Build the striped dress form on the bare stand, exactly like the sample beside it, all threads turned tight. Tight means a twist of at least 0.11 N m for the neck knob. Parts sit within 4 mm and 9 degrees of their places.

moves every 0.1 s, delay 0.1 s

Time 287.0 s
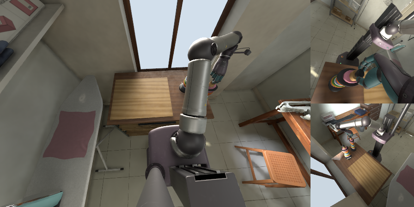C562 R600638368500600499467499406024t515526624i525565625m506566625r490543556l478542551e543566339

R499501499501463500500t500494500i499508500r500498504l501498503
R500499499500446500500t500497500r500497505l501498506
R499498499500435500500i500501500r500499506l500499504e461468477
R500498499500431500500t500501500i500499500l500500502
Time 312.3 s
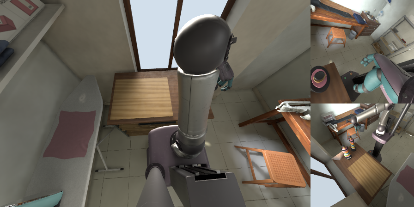C562 R586616342500600500561500421070t514504624i524589625m506589625r490540566l479539560e520532297

hold
hold
hold
hold
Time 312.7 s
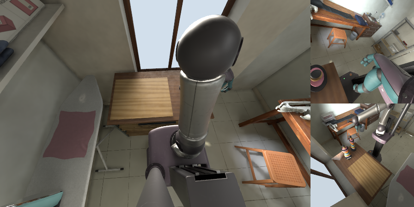C562 R585616340500600500562500422070t515504624i524589625m506589625r490540566l479539560e521530291

hold
R502500499
hold
hold
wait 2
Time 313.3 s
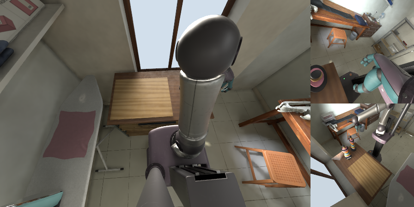C562 R585616340500600500562500422070t515504624i524589625m506589625r490540566l479539560e521530292

R501499498
hold
hold
hold
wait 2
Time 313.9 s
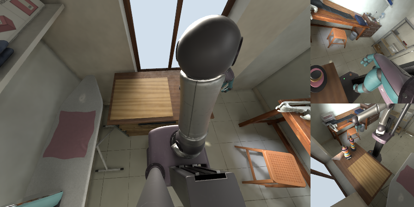C562 R585615340500600500562500422070t515504624i524589625m506589625r490540566l479539560e521530291

hold
hold
hold
hold
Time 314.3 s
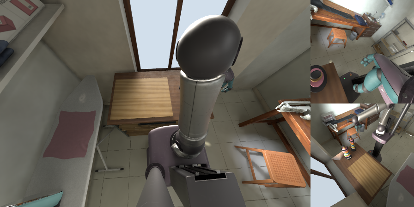C562 R585616340500600500562500422070t515504624i524589625m506589625r490540566l479539560e521530291

done
